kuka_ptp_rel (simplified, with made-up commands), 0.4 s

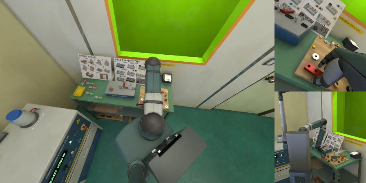R joints 39 71 136 -65 17, 333 -187 881, 14 11 -98, 62 -79 0, 19, tips 15 23 124, 15 70 125, 6 44 75. Torso joints 857. Base. Head -35 56. Camera -1 132 1797, 46 -32 -83, -57 -82 0

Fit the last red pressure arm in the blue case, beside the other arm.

PTP_REL {A1 -0.09, A2 0.34, A3 -0.41, A4 0.08, A5 0.06}
GRIP(15.4)
SET_thumb({thumb_x -0.1, thumb_y 4.0, thumb_z 0.0})
SET_index({index_x 0.8, index_y -4.1, index_z -0.3})
